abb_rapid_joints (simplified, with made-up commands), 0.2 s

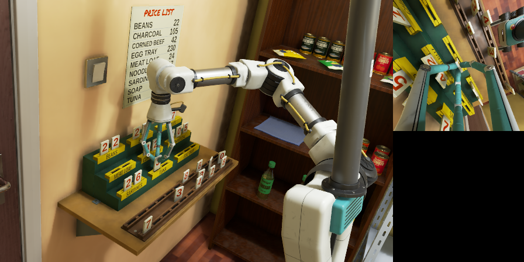R joints 127 22 -102 96 113 -89 -61, 626 -25 98, -5 -5 -100, -67 74 0, 2, tips 0 -7 198, 8 4 199, -5 2 198. Torso joints 178. Base. Camera -80 733 711, 54 -72 -43, -74 -65 17
MoveAbsJ [127.0,21.7,-101.8,96.4,112.9,-88.7,-60.7], v10, fine, tool0;
g_MoveTo 1.9;
Set_thumb [0.0,-7.2,197.9];
Set_index [8.5,4.1,198.9];
Set_middle [-5.3,1.5,198.1];
Set_torso [178.4];
Set_base [0.0,0.0,0.0];

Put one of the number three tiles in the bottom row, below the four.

MoveAbsJ [126.4,21.8,-102.2,96.9,112.2,-88.1,-60.4], v40, fine, tool0;
Set_thumb [0.0,1.4,194.9];
Set_index [-8.3,-4.8,191.0];
Set_middle [9.5,-5.2,191.8];
Set_base [-0.1,-0.1,0.0];
